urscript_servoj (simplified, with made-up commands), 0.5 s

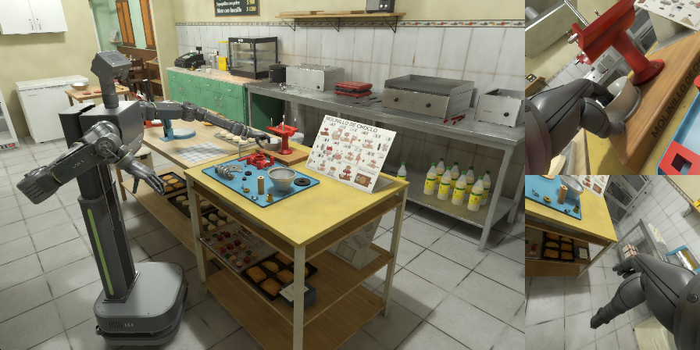R joints -56 62 82 128 85 -81 10, 332 -461 221, 0 0 -100, 100 0 0, 81, tips 13 -10 103, 18 89 104, 3 90 105, -11 90 102, -24 88 86. L joints 76 49 -100 55 19 -19 83, 724 446 51, 44 11 -89, -87 -21 -46, 27, tips 13 -19 104, 20 -58 105, 5 -59 105, -9 -34 54, -18 -33 49. Torso joints 753. Base. Camera 761 -1521 765, -3 91 -42, 100 2 -3
right: servoj([-0.9795, 1.0846, 1.4395, 2.2272, 1.4814, -1.4139, 0.1750])
right: rq_move(0)
right: set_thumb([0.013, -0.010, 0.103])
right: set_index([0.018, 0.089, 0.104])
right: set_middle([0.003, 0.090, 0.105])
right: set_ring([-0.011, 0.090, 0.102])
right: set_little([-0.024, 0.088, 0.086])
left: servoj([1.3261, 0.8510, -1.7482, 0.9646, 0.3360, -0.3243, 1.4523])
left: rq_move(169)
left: set_thumb([0.013, -0.019, 0.104])
left: set_index([0.020, -0.058, 0.105])
left: set_middle([0.005, -0.059, 0.105])
left: set_ring([-0.009, -0.034, 0.054])
left: set_little([-0.018, -0.033, 0.049])
set_torso([0.753])
set_base([0.000, 0.000, 0.0000])

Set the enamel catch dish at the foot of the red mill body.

left: servoj([1.3595, 0.8897, -1.7592, 1.0388, 0.3598, -0.3615, 1.4306])
left: rq_move(167)
left: set_thumb([0.012, -0.018, 0.105])
left: set_index([0.020, -0.059, 0.105])
left: set_ring([-0.009, -0.034, 0.056])
left: set_little([-0.017, -0.033, 0.050])
set_base([0.000, 0.000, -0.0005])
